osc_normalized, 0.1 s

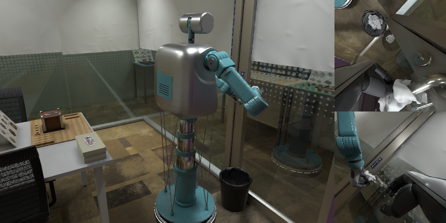R 456 -161 1042, 54 35 -77, 64 42 64, 30, tips 15 24 124, 24 69 126, 7 70 125. L 603 30 972, 99 -11 4, -1 26 96, 0, tips 14 -44 124, 22 -52 125, 4 -52 126. Base. Camera -866 -1213 1517, 48 81 -34, 86 -52 -2

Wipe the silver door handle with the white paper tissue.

[0.000, 0.000, 0.000, 0.000, 0.000, 0.000, 0.37, 0.000, 0.000, 0.000, 0.000, 0.000, 0.000, 0.000, 0.000, 0.000, -0.001, -0.017, 0.005, 0.000, 0.000, 0.000, 1.00, 0.000, 0.000, 0.000, 0.000, 0.000, 0.000, 0.000, 0.000, 0.000, 0.000, 0.000, 0.000]
